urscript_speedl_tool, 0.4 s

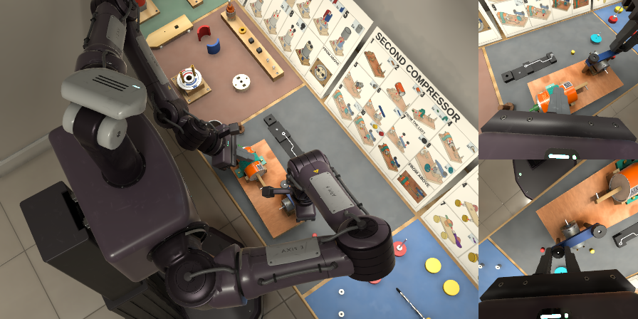R 71 1421 454, 0 100 1, -8 -1 100, 24. L -66 1421 607, 65 76 0, 0 0 -100, 0. Base. Camera 1516, -6 92 39, 100 7 0

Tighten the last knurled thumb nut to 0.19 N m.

speedl(in_tool([0.000, 0.000, 0.000, 0.01, -0.01, 1.49]), a=5) # right
rq_move(255) # right
speedl(in_tool([0.000, 0.000, 0.000, 0.00, 0.00, 0.00]), a=5) # left
rq_move(255) # left
set_base([0.000, 0.000, 0.000])
